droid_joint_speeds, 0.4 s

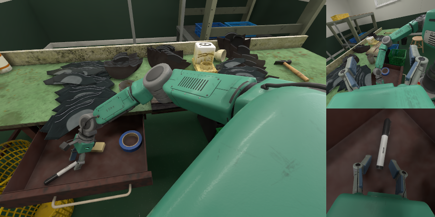R joints 75 12 65 61 134 32 -68, 571 15 16, 2 64 -76, 100 -3 0, 46. L joints 139 29 28 93 49 -73 63, 501 114 546, -19 -98 -7, -98 19 0, 116. Torso joints 240. Base. Camera 101 -58 624, 49 -51 -70, -72 -70 0

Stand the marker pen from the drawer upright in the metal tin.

[0.00, 0.01, 0.00, 0.00, 0.00, 0.00, 0.00, 0.69, 0.00, 0.00, 0.00, 0.00, 0.00, 0.00, 0.00, 0.00, 0.000, 0.000, 0.000, 0.000]
